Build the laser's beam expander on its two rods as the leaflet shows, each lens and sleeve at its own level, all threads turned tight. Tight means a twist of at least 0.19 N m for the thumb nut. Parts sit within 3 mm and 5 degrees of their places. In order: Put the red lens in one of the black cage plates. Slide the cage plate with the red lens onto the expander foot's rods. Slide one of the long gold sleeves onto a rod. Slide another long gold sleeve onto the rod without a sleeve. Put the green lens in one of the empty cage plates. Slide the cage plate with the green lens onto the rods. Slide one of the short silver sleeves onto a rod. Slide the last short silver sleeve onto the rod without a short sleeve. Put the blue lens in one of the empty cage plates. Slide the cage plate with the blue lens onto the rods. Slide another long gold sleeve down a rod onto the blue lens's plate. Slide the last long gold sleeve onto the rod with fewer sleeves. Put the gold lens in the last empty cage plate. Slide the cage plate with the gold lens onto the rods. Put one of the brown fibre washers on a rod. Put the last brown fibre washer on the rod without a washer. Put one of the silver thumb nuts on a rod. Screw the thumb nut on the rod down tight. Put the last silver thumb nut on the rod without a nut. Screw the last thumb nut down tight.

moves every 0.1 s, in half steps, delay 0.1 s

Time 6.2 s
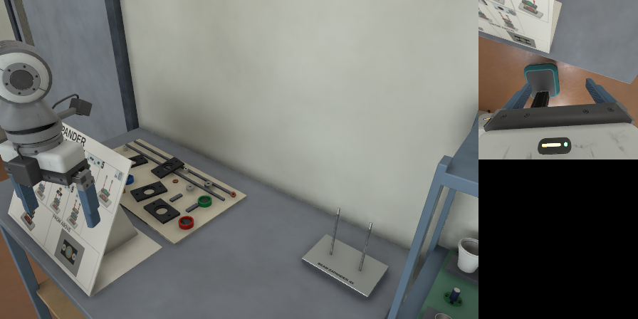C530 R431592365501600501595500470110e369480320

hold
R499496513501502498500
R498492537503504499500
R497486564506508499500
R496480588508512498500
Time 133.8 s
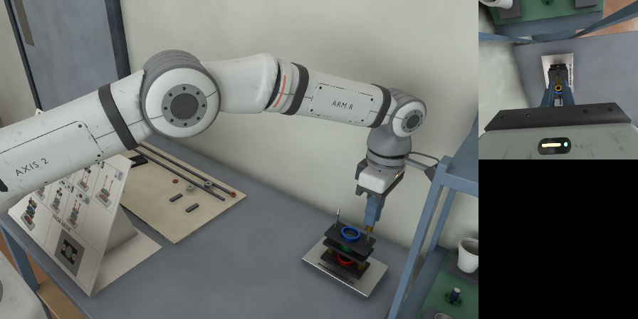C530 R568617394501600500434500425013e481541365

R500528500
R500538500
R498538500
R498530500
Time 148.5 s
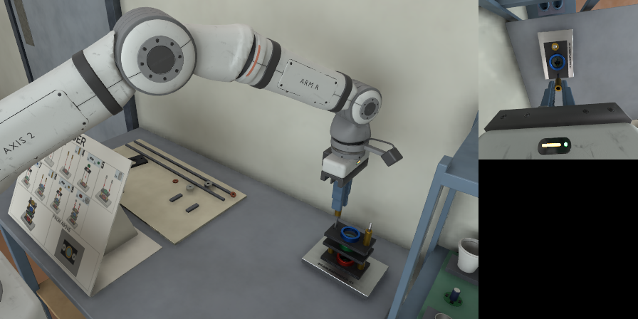C530 R555617406502600499434501425013e473529371

R498512500
R498528500
R500538500
R500538500
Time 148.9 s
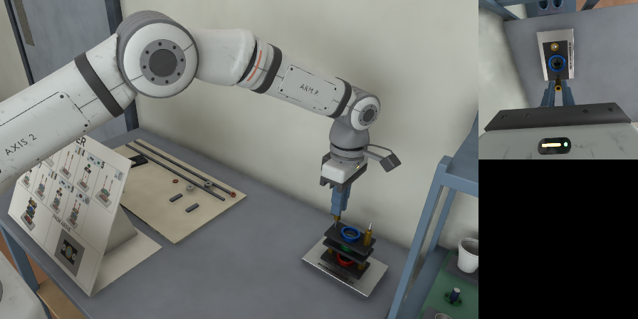C530 R555620406502600499434501425013e474530372

R498528500
R498518500
hold
R498502500
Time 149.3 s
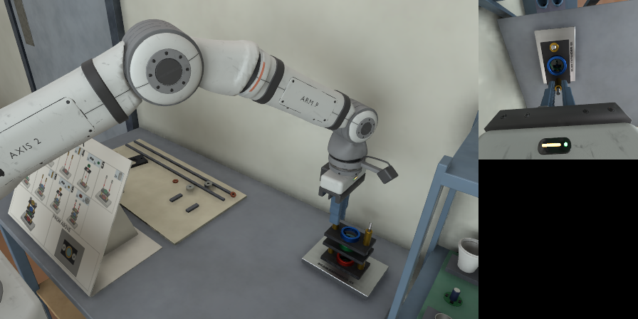C530 R555626406502600499434501425013e475533372

hold
hold
R498500500500500500510
hold
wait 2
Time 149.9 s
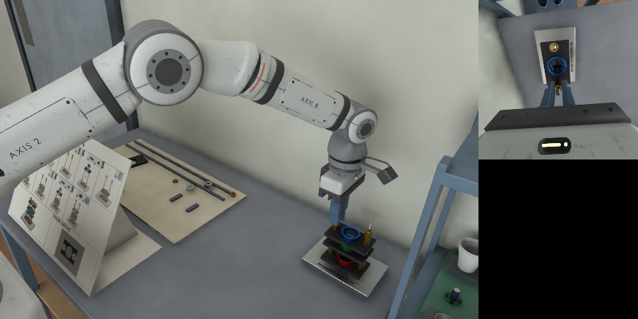C530 R555627406502600499434501425018e475533372

hold
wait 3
R483490516
R462480534
R439472553500496500500
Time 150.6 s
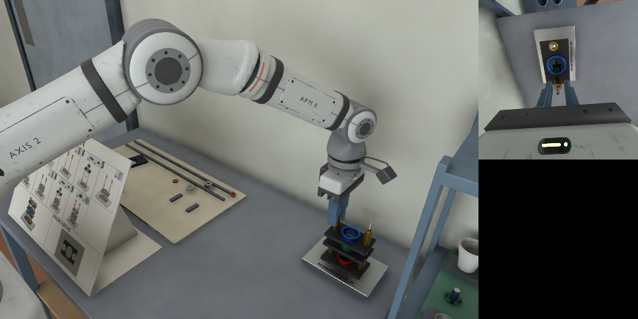C530 R554626407502600499434501425023e474532373

R423474563500494500500
R414482567500490502500
R412492567500486502500
R411502565500482500500
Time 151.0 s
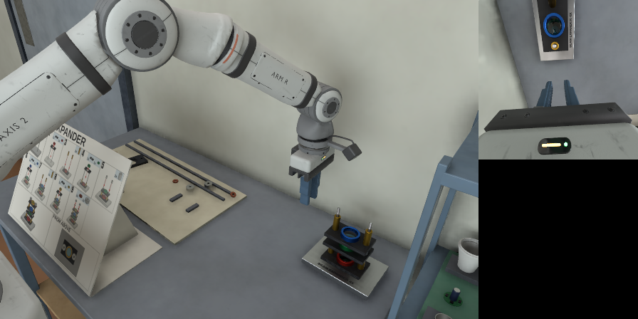C530 R538621420502600499437501422023e465522378

R409510562502478500528
R407512562502478502500
R409514562500478502500
R409514562500476500500
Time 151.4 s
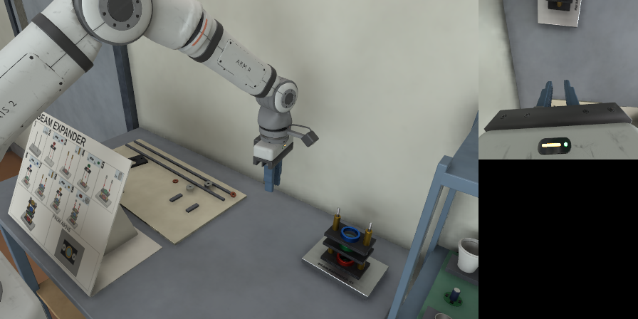C530 R519623433502600500449501414023e456515385

R407516562500476500500
R409516560500478500500
R409514560500478502500
R409514562502478502500
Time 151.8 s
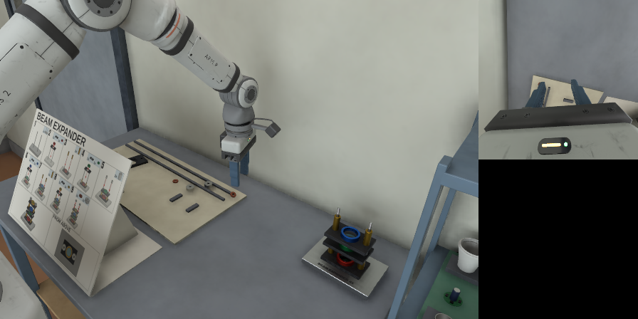C530 R499626447502600500465500406051e446513393

R409516562502476502500
R409516562500476500500
R409516562500478500500
R409514560500478500500
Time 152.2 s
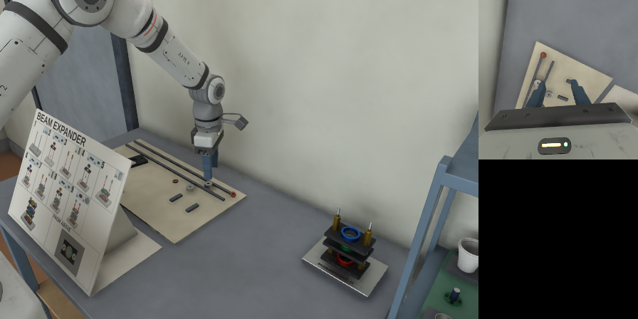C530 R480630460501600500481500402051e437513401

R409514560500478502500
R409514562500478502500
R409516562502476500500
R409516562502476500500
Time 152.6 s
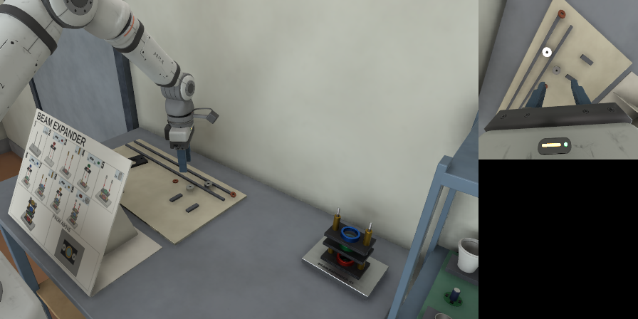C530 R460633473501600500498500400051e428516409

R409514560500478502500
R409516562500478502500
R409516562502476500500
R409516562502476500500
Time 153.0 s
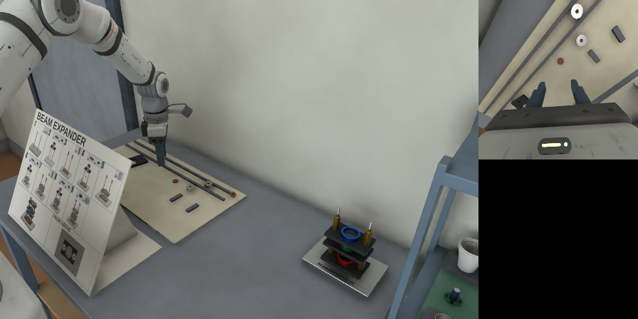C530 R440636487501600500515500401051e418521417

R409514562500478500500
R409516562500478500500
R409516562500478500500
R409514562500478502500
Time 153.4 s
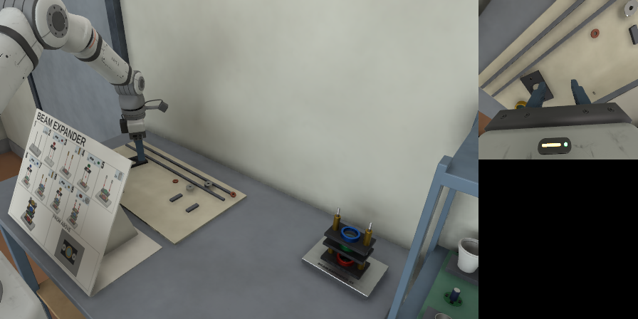C530 R421640500501600500532500405051e407529424

R411514563500476502500
R411516561502476500500
R414518557502478500500
R434522544502484500500
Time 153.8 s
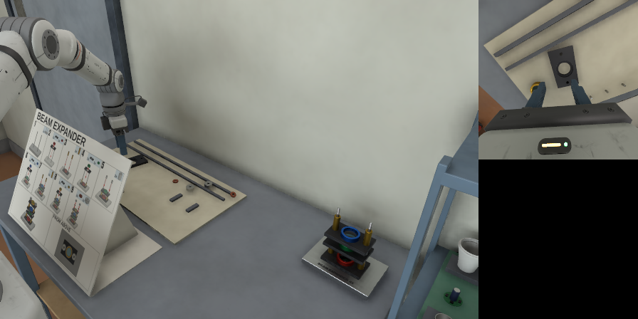C530 R401643513501600500548500412051e397542431

R461528528500490500500
R484518514
R495506503
hold
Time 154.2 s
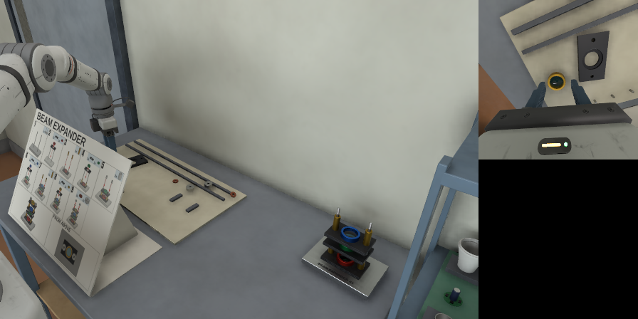C530 R391648520501600500555499416051e391553434

hold
hold
hold
R500508502502500500500
R497518504
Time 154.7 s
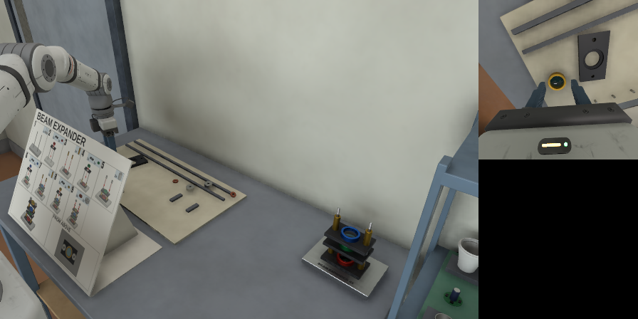C530 R391648520501600500555500416051e391553434

R497522504
R498518502
R500512498
hold
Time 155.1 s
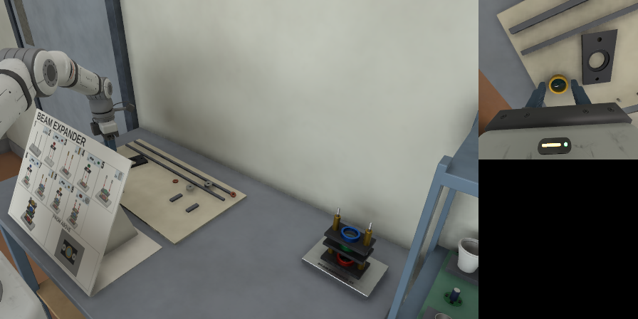C530 R391651521500600501555500416051e391556435

hold
R500498500500500500460
R500498500500500500460
R500500500500500500460
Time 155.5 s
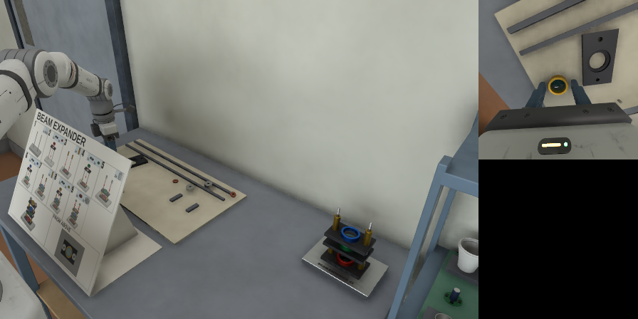C530 R391652521500600501555500416050e391556435

R500500500500500500460
R500500500500500500490
R500500500500500500490
R500500500500500500490
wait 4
R505484497
